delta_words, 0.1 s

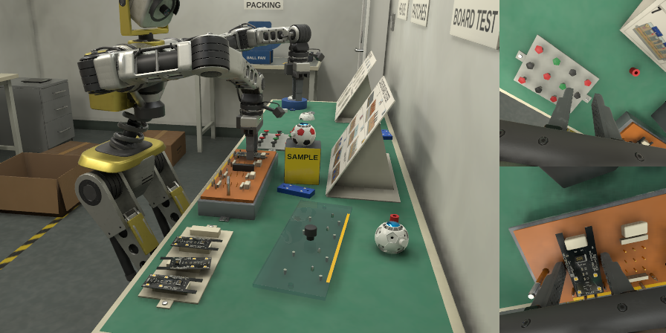R 8 429 1333, 0 100 0, -19 0 -98, 51. L 163 310 1598, 0 100 0, 21 0 -98, 28. Base. Camera 1291, 0 33 94, 100 0 0

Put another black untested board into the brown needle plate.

R left 1 up 16 near 2 cw 1 open 6 B500500500
